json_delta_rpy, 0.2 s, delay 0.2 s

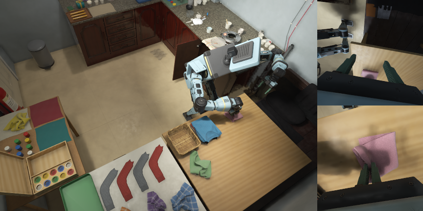R 494 -85 816, -1 14 -99, 0 99 14, 9. L 430 282 908, 0 -34 -94, 100 0 0, 79. Base. Camera 1056 -1142 2361, -50 27 -83, 44 90 3

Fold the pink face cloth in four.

{"right": {"position": {"x": -0.6, "y": -2.0, "z": -1.2}, "grip": 0.04}}
